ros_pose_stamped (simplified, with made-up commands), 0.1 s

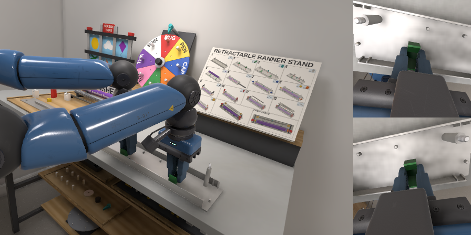R 516 -337 952, 17 0 -98, -3 -100 0, 19. L 521 -156 952, 18 0 -98, -3 -100 0, 19. Base. Camera 109 -544 1258, 82 47 -32, 54 -83 15
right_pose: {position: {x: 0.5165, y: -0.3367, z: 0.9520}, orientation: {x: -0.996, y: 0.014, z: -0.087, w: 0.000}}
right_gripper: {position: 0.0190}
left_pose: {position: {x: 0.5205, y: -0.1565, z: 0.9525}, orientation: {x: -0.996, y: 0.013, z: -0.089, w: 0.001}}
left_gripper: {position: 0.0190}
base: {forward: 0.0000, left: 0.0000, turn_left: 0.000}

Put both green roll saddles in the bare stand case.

right_pose: {position: {x: 0.5157, y: -0.3368, z: 0.9486}, orientation: {x: -0.996, y: 0.014, z: -0.087, w: 0.000}}
right_gripper: {position: 0.0085}
left_pose: {position: {x: 0.5207, y: -0.1566, z: 0.9492}, orientation: {x: -0.996, y: 0.013, z: -0.089, w: 0.001}}
left_gripper: {position: 0.0094}
base: {forward: 0.0001, left: 0.0000, turn_left: 0.000}
